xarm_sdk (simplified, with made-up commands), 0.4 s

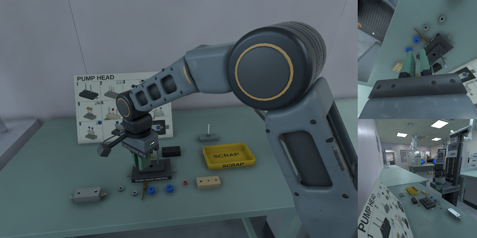R 380 347 142, -1 2 -100, 63 77 1, 14. Base. Camera -86 253 544, 87 -3 -49, -5 -100 -2
arm.set_servo_cartesian([379.9, 346.6, 142.4, 179.4, -1.1, 140.6])
arm.set_gripper_position(127)
base.move(0.0, 0.0, 0.0)

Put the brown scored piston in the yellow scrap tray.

arm.set_servo_cartesian([356.2, 357.2, 62.5, 179.6, -0.2, 170.7])
